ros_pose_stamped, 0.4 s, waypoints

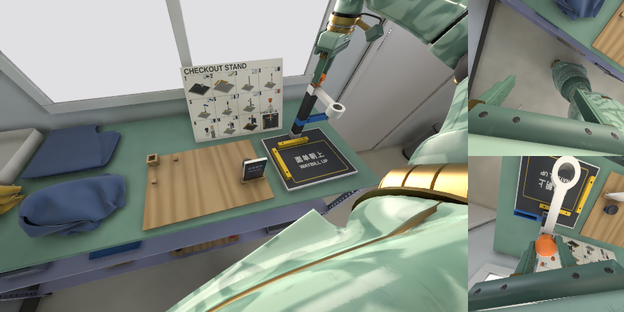R 450 -529 289, 0 0 -100, -25 97 -1, 36. L 276 366 346, 0 0 -100, 0 -100 0, 110. Base. Head -30 52. Camera 153 -38 530, 53 -31 -79, -51 -86 0
right_pose: {position: {x: 0.4499, y: -0.5286, z: 0.2886}, orientation: {x: -0.123, y: 0.992, z: -0.002, w: 0.001}}
right_gripper: {position: 0.0357}
left_pose: {position: {x: 0.2756, y: 0.3665, z: 0.3463}, orientation: {x: -1.000, y: -0.001, z: 0.000, w: 0.000}}
left_gripper: {position: 0.1100}
base: {forward: 0.0000, left: 0.0000, turn_left: 0.000}
head: {pan: -0.530, tilt: 0.916}

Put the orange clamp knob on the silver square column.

right_pose: {position: {x: 0.4491, y: -0.5291, z: 0.2870}, orientation: {x: 0.288, y: 0.958, z: -0.002, w: 0.000}}
right_gripper: {position: 0.0263}
left_pose: {position: {x: 0.2755, y: 0.3664, z: 0.3461}, orientation: {x: -1.000, y: -0.001, z: 0.000, w: 0.000}}
base: {forward: 0.0000, left: 0.0002, turn_left: 0.000}
